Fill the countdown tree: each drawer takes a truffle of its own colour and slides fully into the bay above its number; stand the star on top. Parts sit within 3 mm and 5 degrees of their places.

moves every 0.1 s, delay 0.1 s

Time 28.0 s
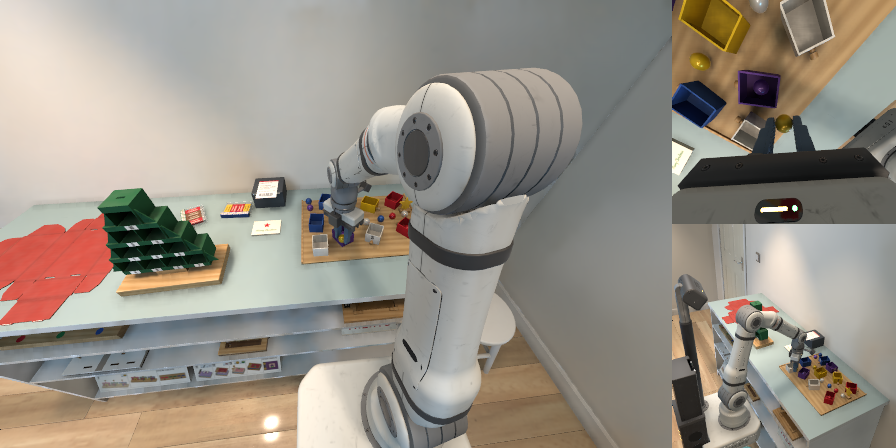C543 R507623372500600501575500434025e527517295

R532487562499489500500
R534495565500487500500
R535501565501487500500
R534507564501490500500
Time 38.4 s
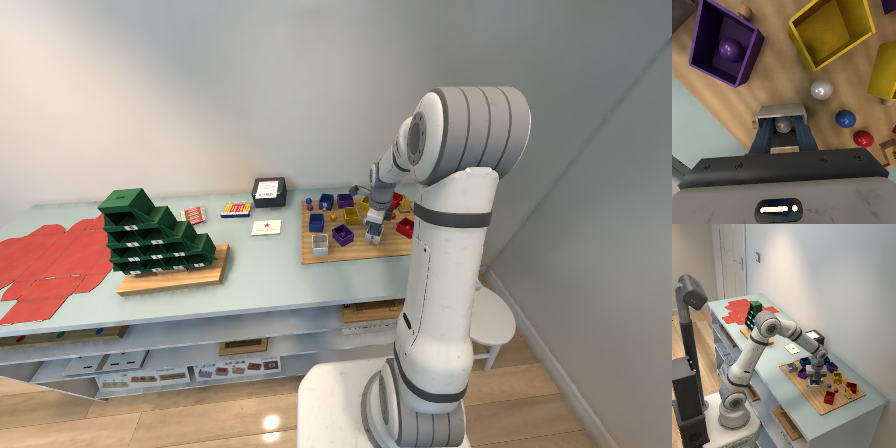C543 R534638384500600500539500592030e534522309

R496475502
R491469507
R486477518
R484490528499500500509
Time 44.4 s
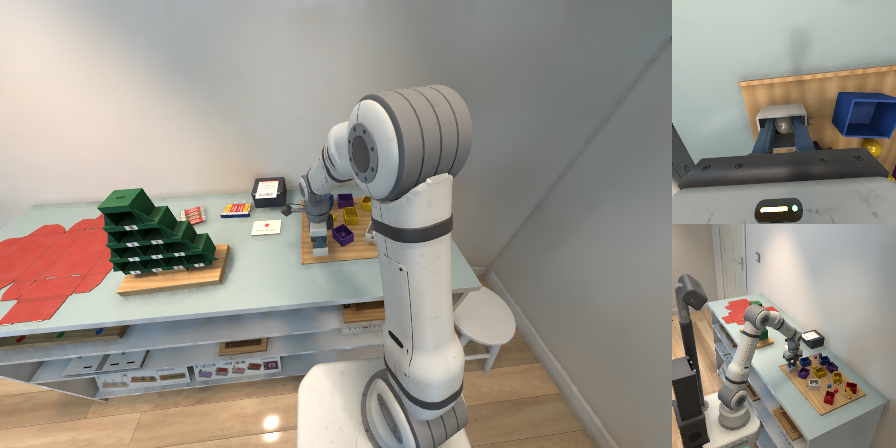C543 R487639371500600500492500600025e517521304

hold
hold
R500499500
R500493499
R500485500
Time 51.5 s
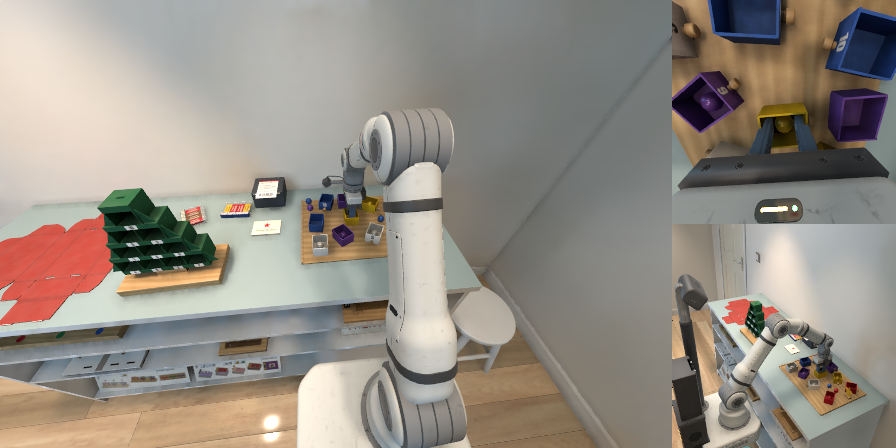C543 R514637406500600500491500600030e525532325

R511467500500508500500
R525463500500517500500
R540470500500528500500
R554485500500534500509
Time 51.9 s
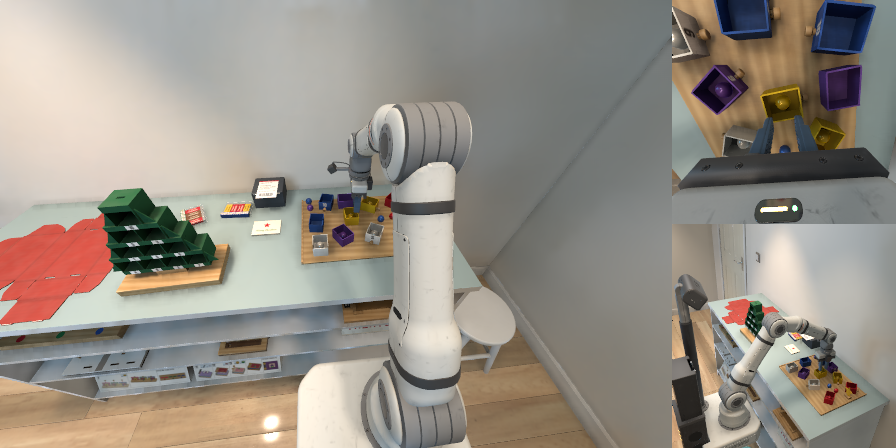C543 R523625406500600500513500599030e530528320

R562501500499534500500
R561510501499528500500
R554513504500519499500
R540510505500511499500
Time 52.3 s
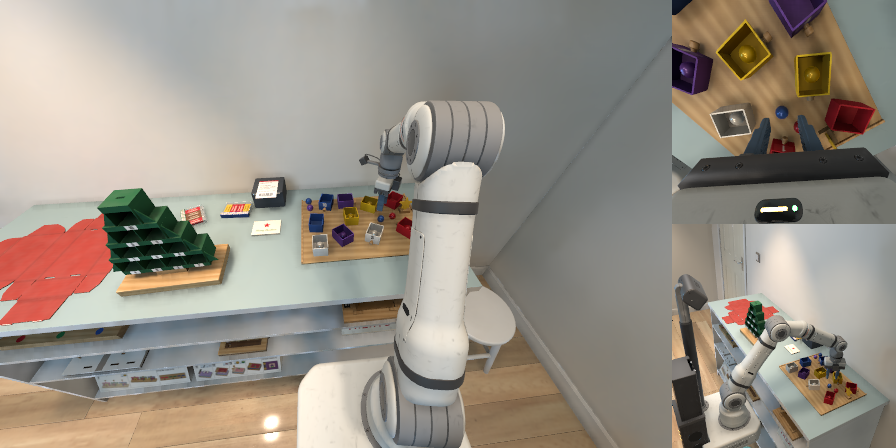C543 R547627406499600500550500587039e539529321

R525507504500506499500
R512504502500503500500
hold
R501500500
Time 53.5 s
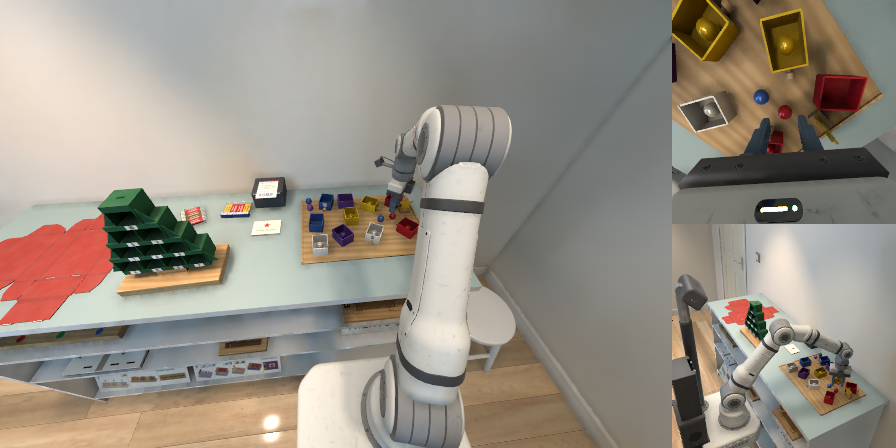C543 R554631407500600500555500584039e542531324

R501527501
R501523501
R501513500500500500484
hold
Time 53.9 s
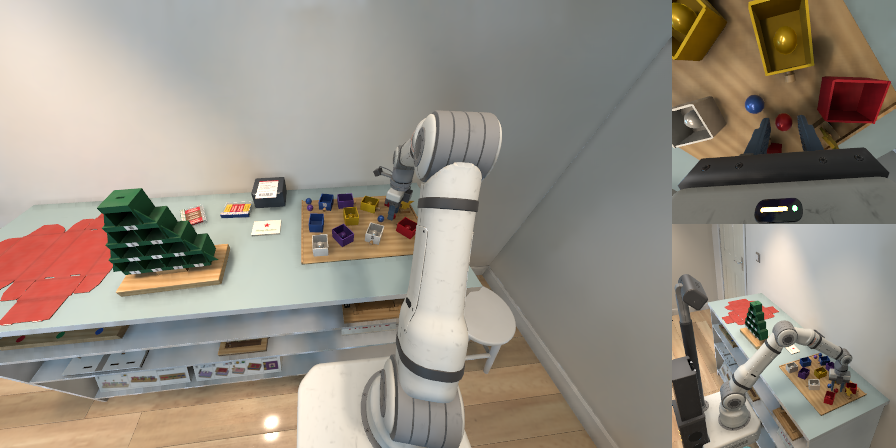C543 R554639407500600500555500584039e543534327

hold
R500499500
hold
R500499500500500500496
hold
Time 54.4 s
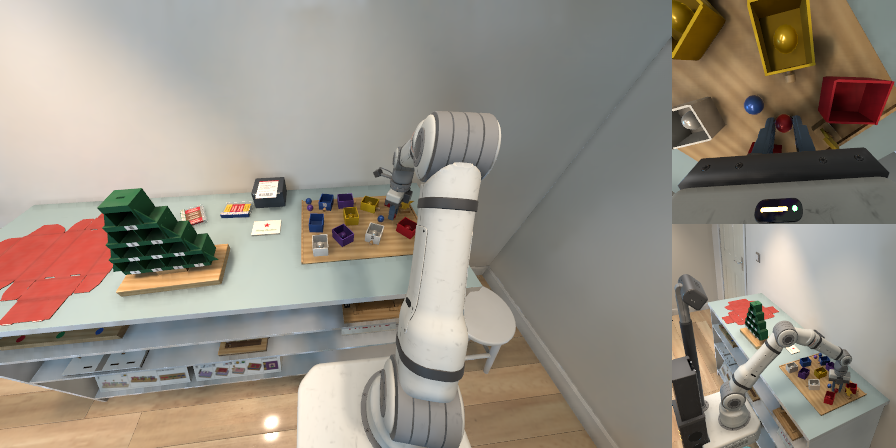C543 R554639408500600500555500584024e543534328

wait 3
R500493499
R500485500
R500470504500501500500
R500460510500502500500
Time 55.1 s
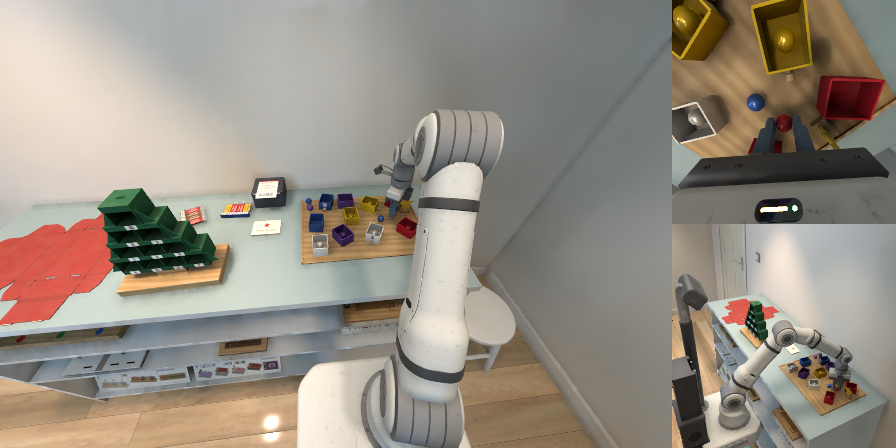C543 R554634408500600500555500583024e542532326

R501464525500504500500
R503477538500505500500
R508497546500506500500
R513509543500507500500
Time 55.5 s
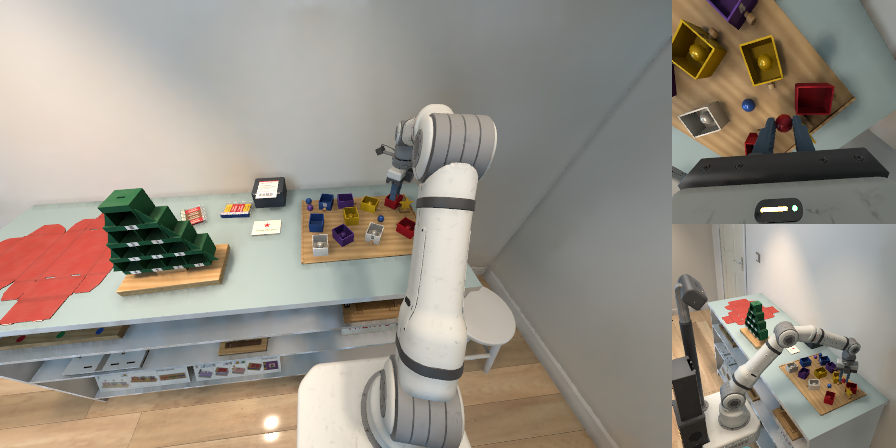C543 R556623421500600500560500580024e543538332

R512513529
R508511516501503500500
R503505505501501499500
R501502501
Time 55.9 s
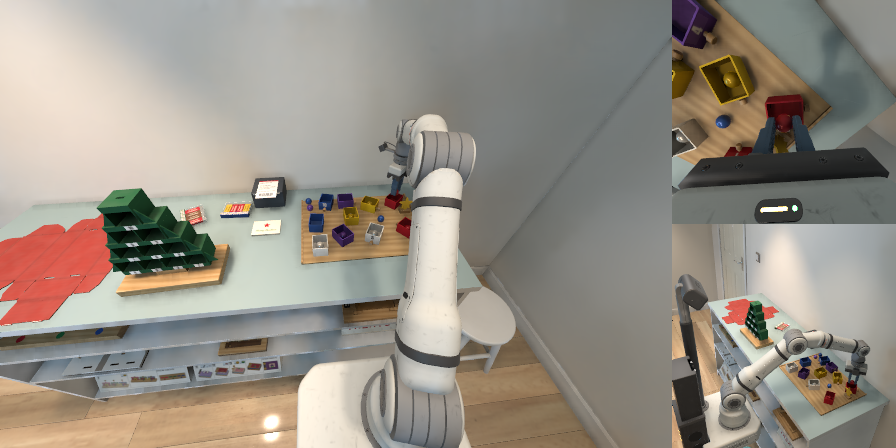C543 R559628429500600500564500576024e545545340

hold
hold
hold
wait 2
R500504500
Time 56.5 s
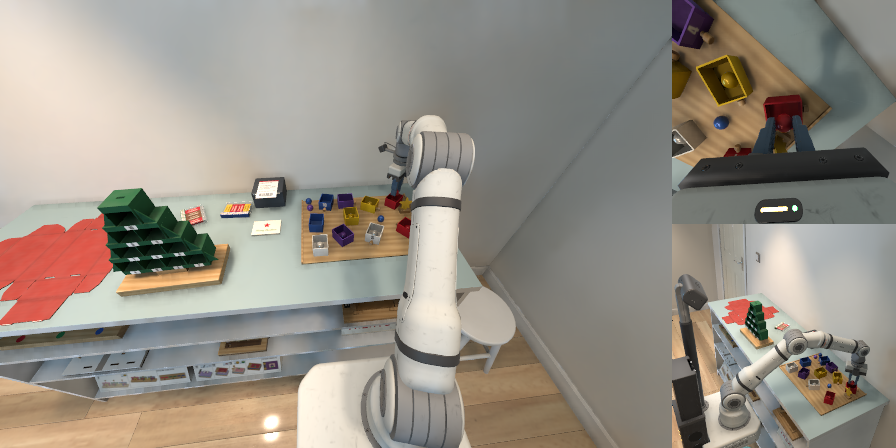C543 R559628429500600500564500577024e545546340

R499511500
R499522500
R499528500
R500523500
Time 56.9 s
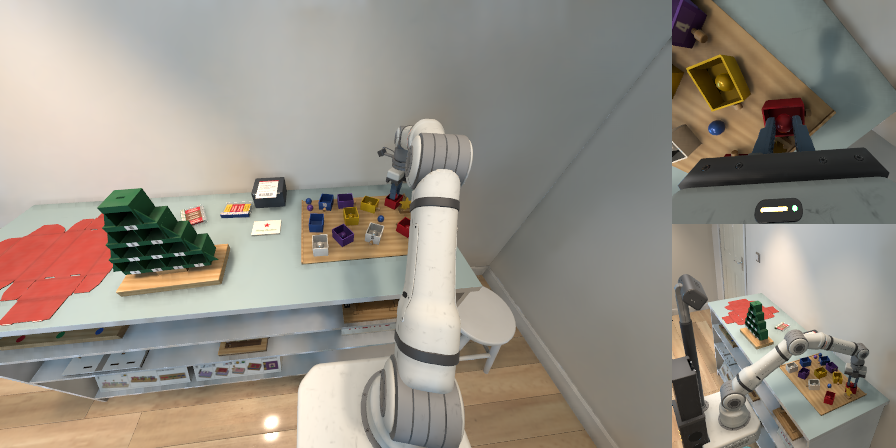C543 R559635429500600500564500577024e545547342

R500513500
R500504500
hold
hold
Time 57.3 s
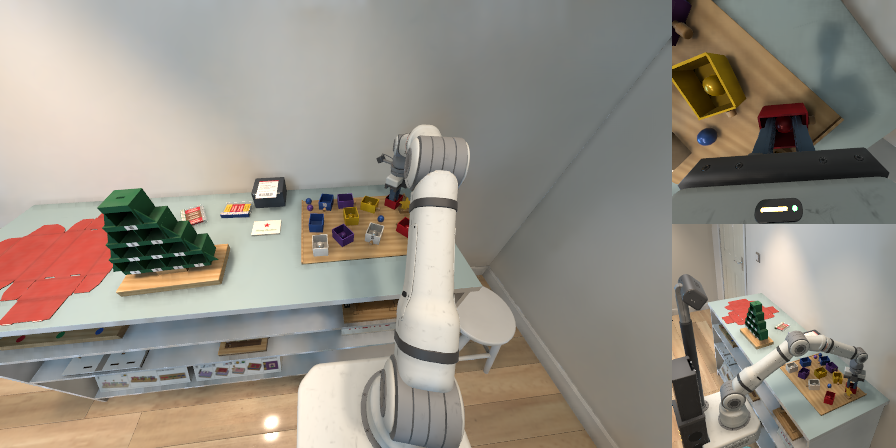C543 R559639429500600500564500577024e545548342

hold
R500500500500500501510
R500500500500500501506
R501500500500500500500
hold
R500496500
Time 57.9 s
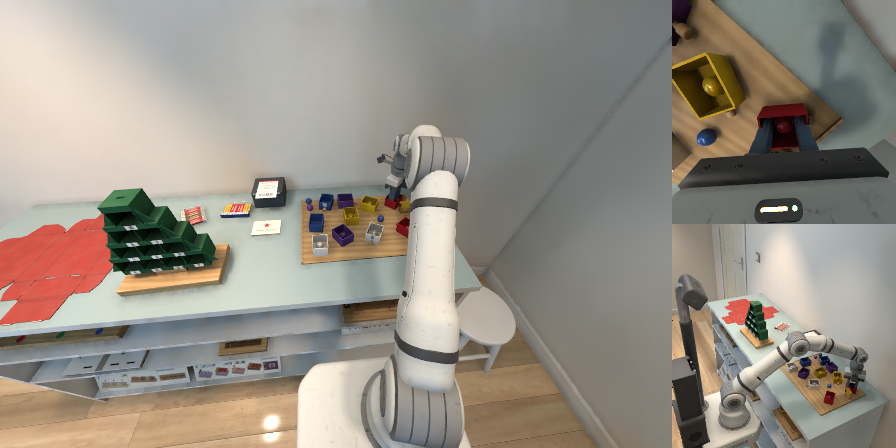C543 R559639429500600500564500577030e545549343

R499490500
R499478499
R499465498500499500500
R495459491500494500500
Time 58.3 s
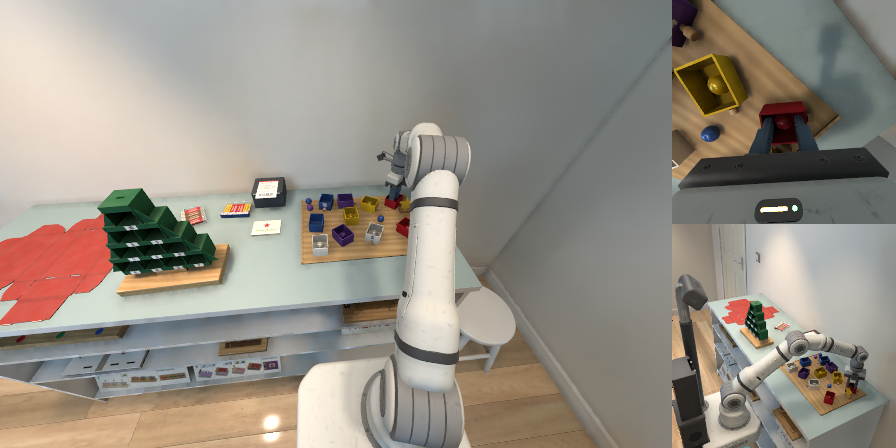C543 R559633429500600500564500577030e545546340

R487463479500486500500
R479476465500476500509
R472490455500468500500
R471503453499466500500
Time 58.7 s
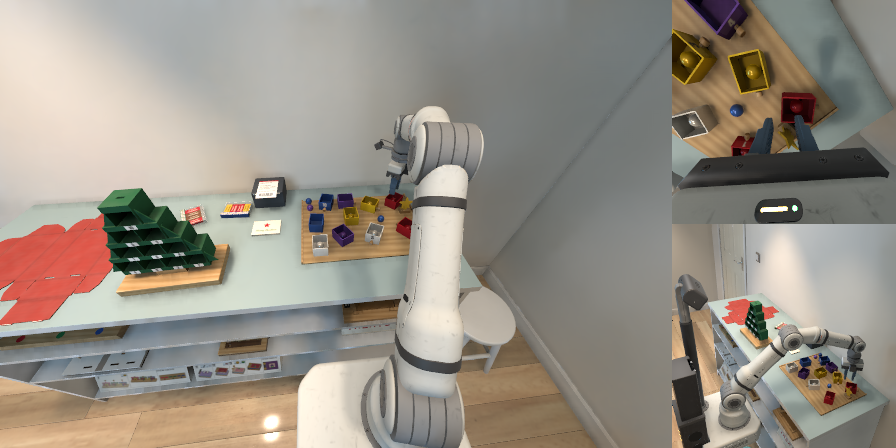C543 R553621420500600501544499590033e541534328

R474511458499470500500
R481515470500478501500
R489517483500488501500
R495514493500495500500
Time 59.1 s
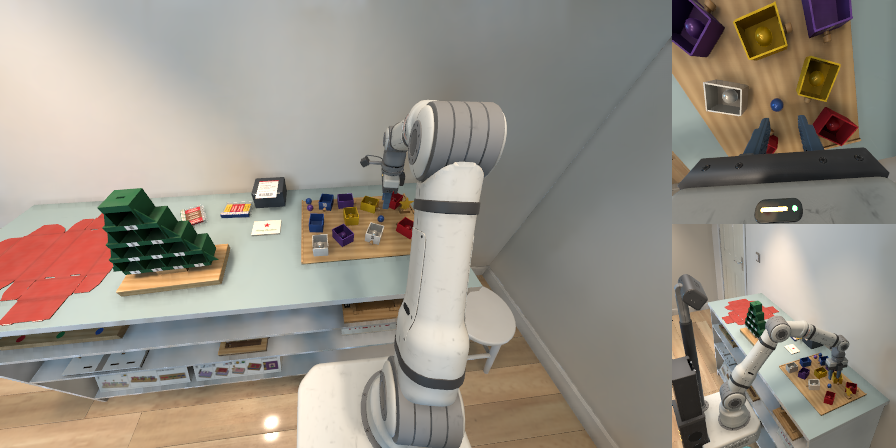C543 R543625405500600501508499600039e537528320

R499509499
R500504500
hold
R500500500
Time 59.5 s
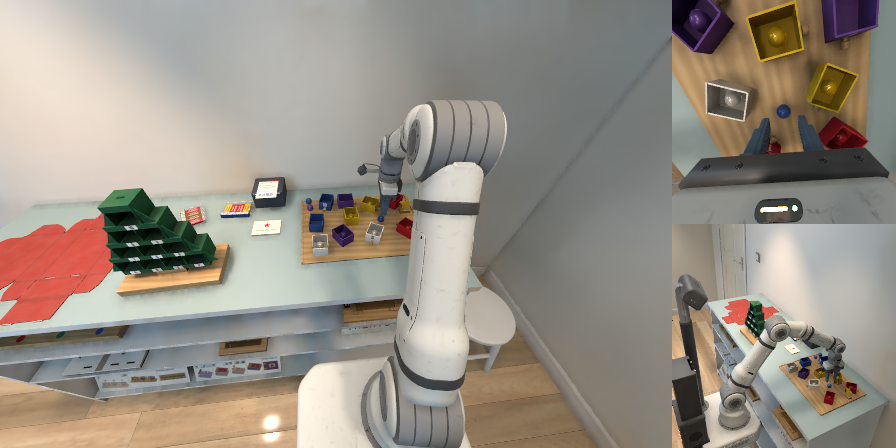C543 R543629404500600500506500600039e537528320

hold
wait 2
R500505500
R500511500
R500522499
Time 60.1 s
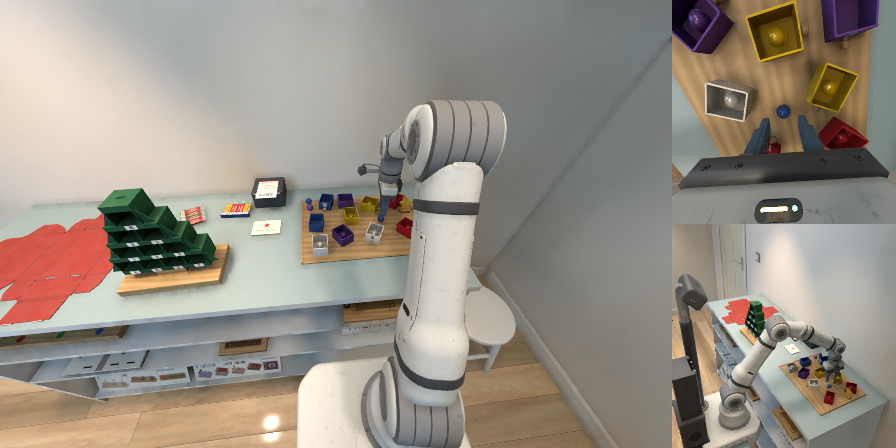C543 R543630404500600500506500600039e537529321

R500528499
R500524499
R500513500500500500483
hold
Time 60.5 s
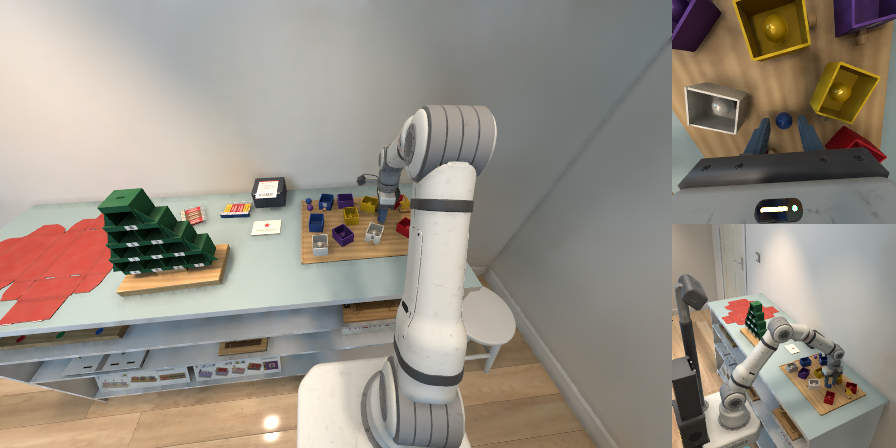C543 R543639404500600500506500600039e537531324

hold
hold
hold
hold
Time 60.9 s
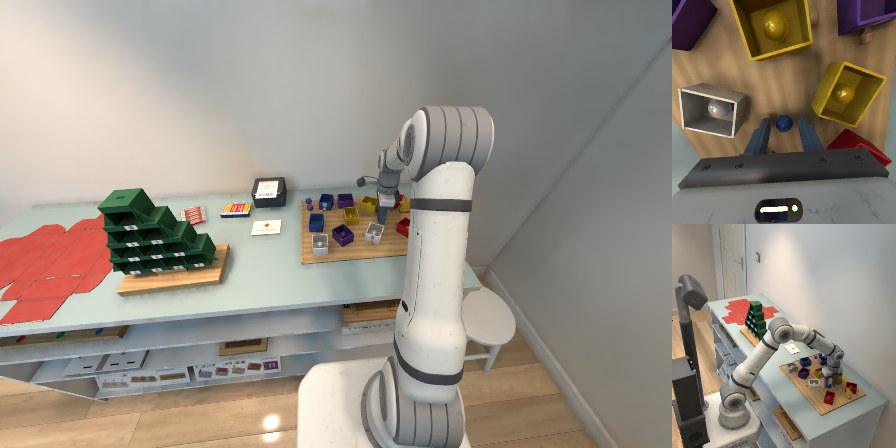C543 R543639404500600500506500600032e537531325

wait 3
R500499500500500500497
hold
hold
R500500500
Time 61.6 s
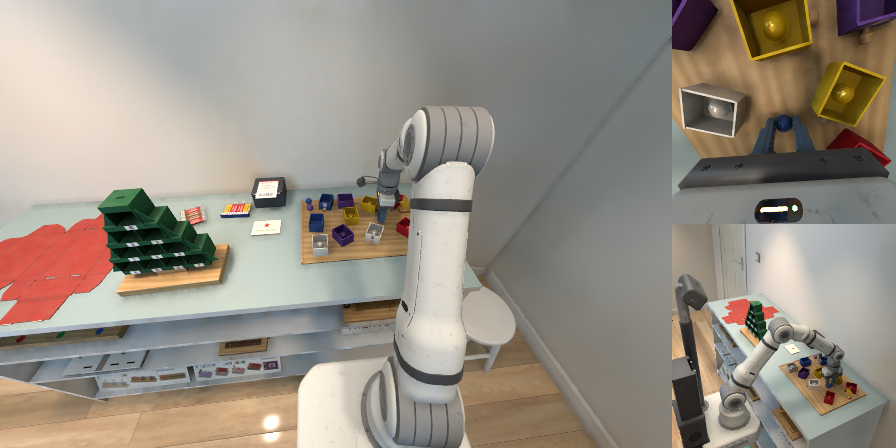C543 R543639404500600500506500600024e537531324

R500499500
R500494500
R498486500
R491473498
R480464497
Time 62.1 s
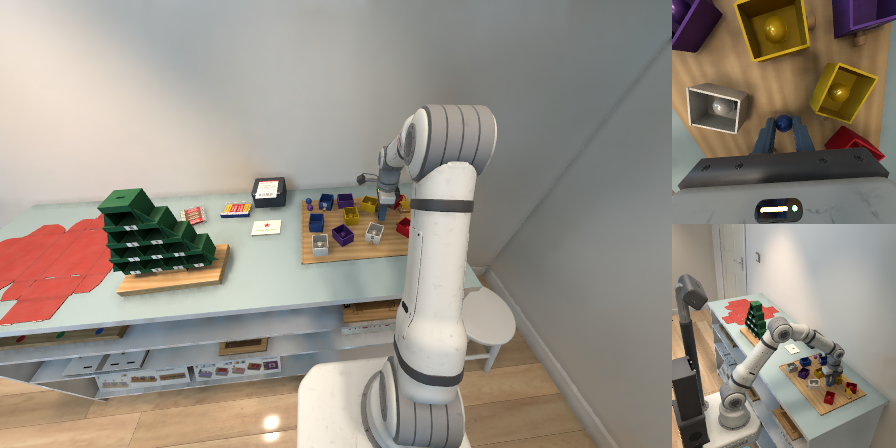C543 R541634404500600500506500600024e537529322

R461465495500499500500
R444475493
R432487492
R428494491
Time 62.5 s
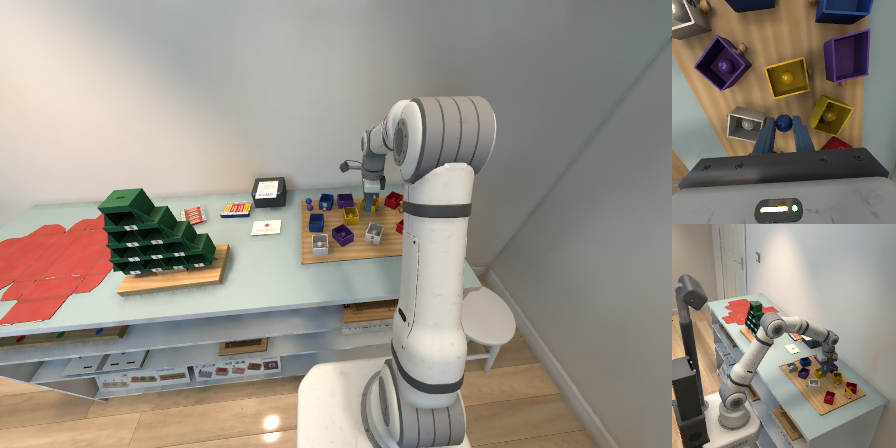C543 R522623402500600500505500600024e529526317

R428501491499499501500
R429506492
R436511493
R446512493500499500500
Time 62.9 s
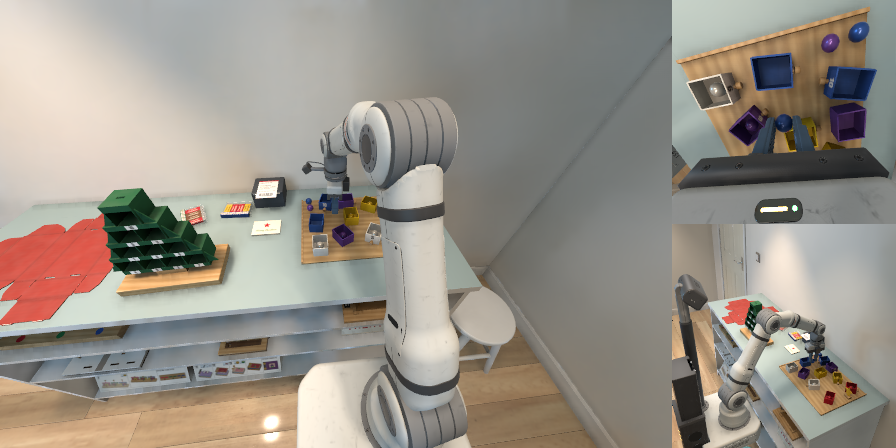C543 R493625398500600499505501600024e518528317

R464509495
R479505498
R492503499
R497501500
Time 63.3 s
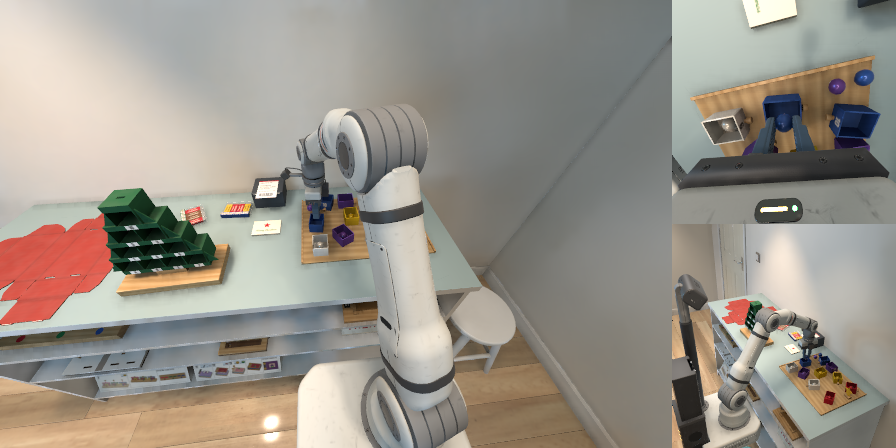C543 R483628397500600500504500600024e513529318

hold
hold
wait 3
R500505499
R500511499
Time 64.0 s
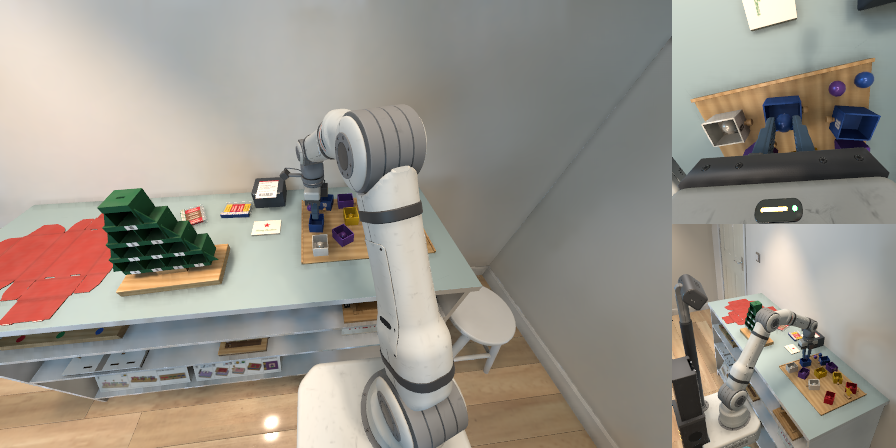C543 R483628397500600500504500600024e513530319

R500522499
R501527499
R501523499
R500513500
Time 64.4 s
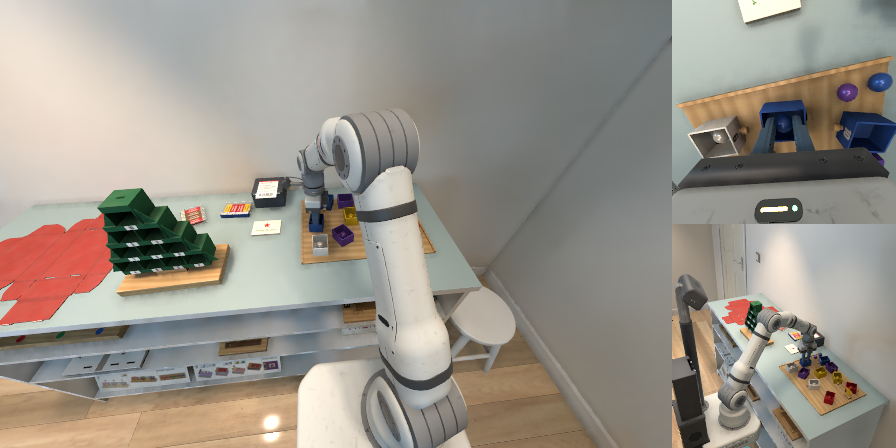C543 R483638397500600499504501600024e512532322

hold
R500501500
R500500500
hold
hold
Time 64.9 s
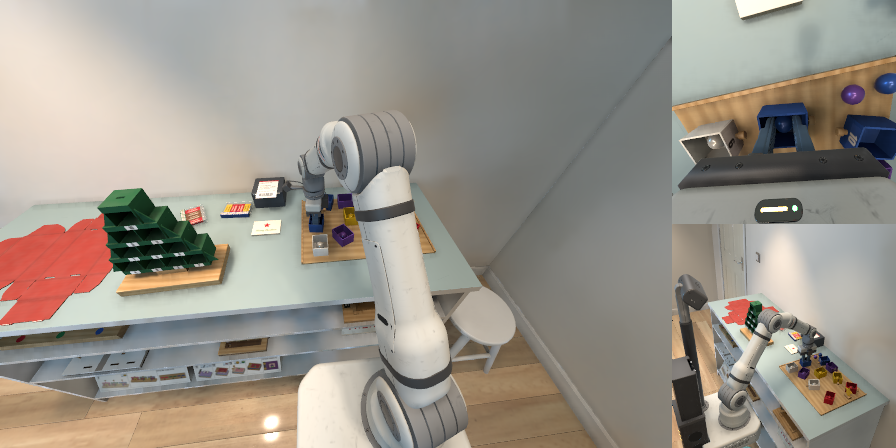C543 R483639397500600500504500600024e512532322

R500500500500501500506
hold
hold
hold
hold
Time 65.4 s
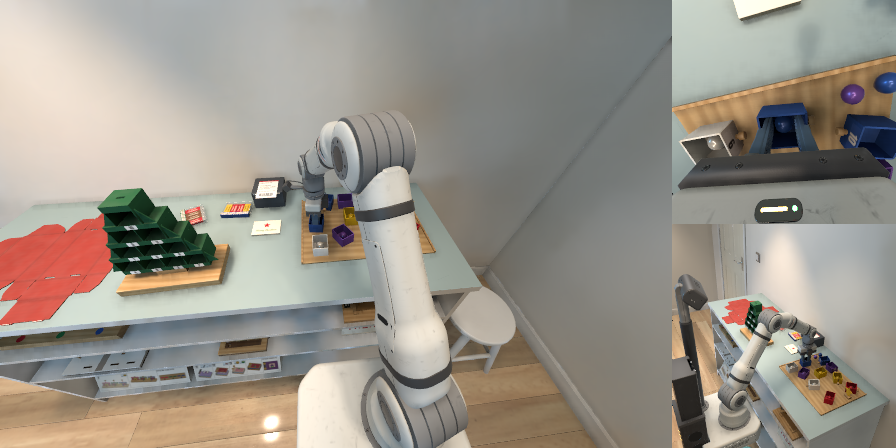C543 R483639397500600500505500600030e512532322

hold
R500496500
R500490500
R500478500
R500466502
R497459512500505500500
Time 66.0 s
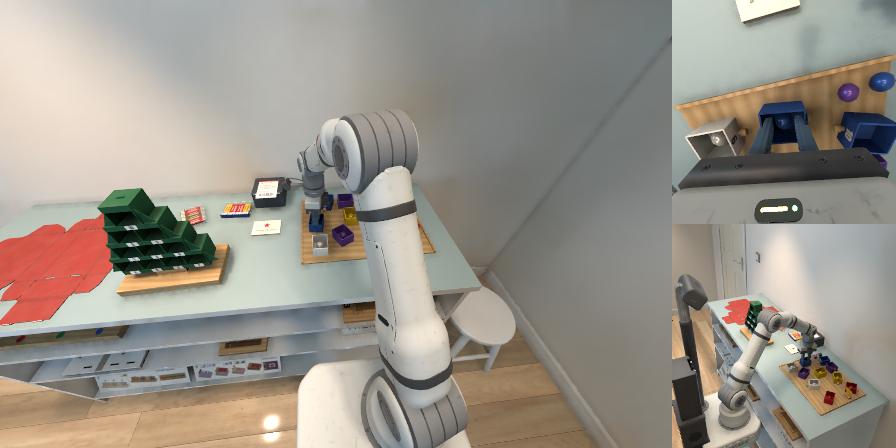C543 R483633397500600500505500600030e513530319

R492461528500513500500
R487473545500522500509
R484488557500530500500
R484503560500530500500
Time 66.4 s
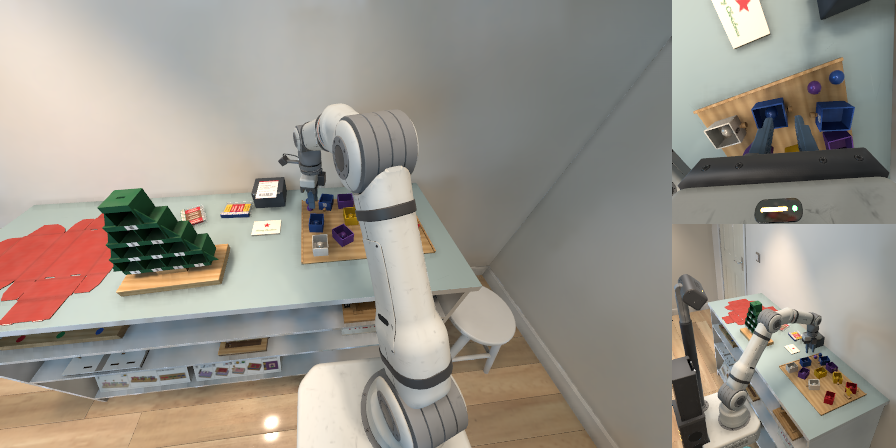C543 R479620410500600500525500597037e510537328

R485514556500525500500
R489520542500516500500
R493521526501509500500
R497517512501504500500
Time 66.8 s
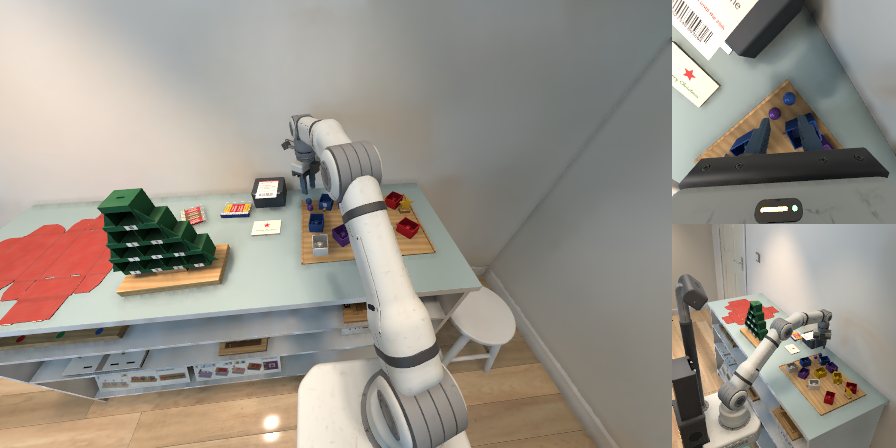C543 R474625429500600499553501585039e506555343

R499510504
R500505501
hold
hold
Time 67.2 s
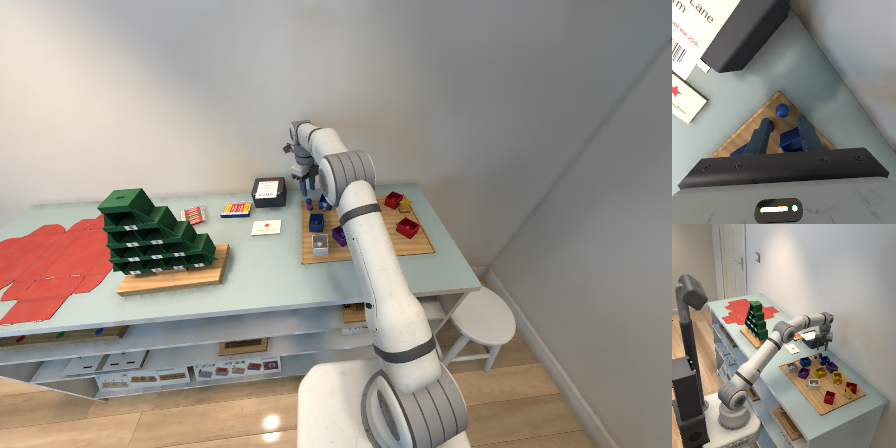C543 R474629431500600500555500583039e505557344

R500500500
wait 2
R500505500
R499511499
R499522499
